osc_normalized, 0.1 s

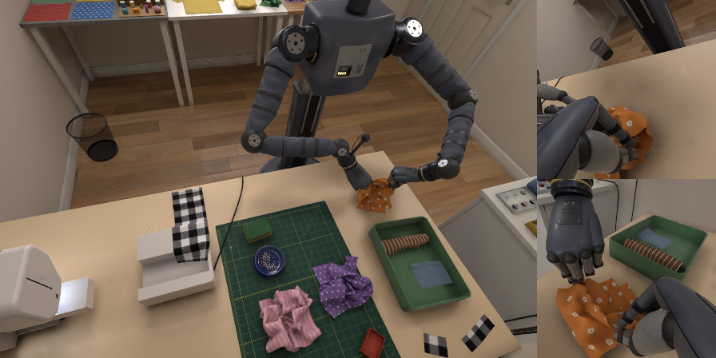R 414 41 823, -11 48 -87, 97 24 0, 0, tips 15 36 125, 17 50 125, 7 45 63, -10 43 56, -22 42 51. L 444 166 810, 3 -3 -100, 75 66 0, 0, tips 13 -39 125, 16 -52 126, 6 -45 62, -10 -43 56, -22 -42 51. Base. Camera 874 -573 1677, -54 23 -81, 28 96 8

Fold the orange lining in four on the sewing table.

[0.003, -0.009, 0.018, -0.020, 0.000, 0.000, 1.00, 0.000, 0.000, 0.000, 0.000, 0.000, 0.000, 0.000, 0.000, 0.000, 0.000, 0.000, 0.000, 0.000, 0.000, 0.000, 0.005, -0.001, 0.020, -0.004, -0.004, 0.037, 0.99, 0.000, 0.000, 0.000, 0.000, 0.000, 0.000, 0.000, 0.000, 0.000, 0.000, 0.000, 0.000, 0.000, 0.000, 0.000, 0.000, 0.000, 0.000]
